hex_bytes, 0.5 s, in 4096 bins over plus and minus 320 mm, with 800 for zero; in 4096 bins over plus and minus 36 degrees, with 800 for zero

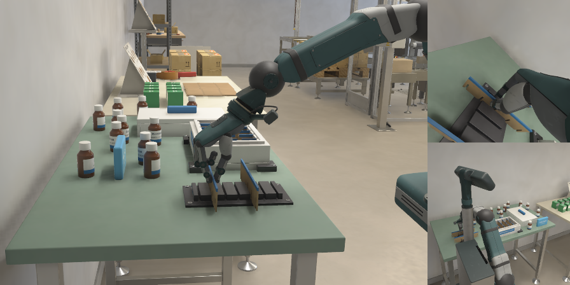R 2 339 995, 0 100 0, -99 0 -12, 0, tips 15 39 124, 16 53 126, 7 44 71. Base. Camera 393, 0 26 97, 100 -2 0

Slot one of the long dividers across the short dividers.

7D77D06937C180082FFFF7FC8077FC8008008008008017E4800800800
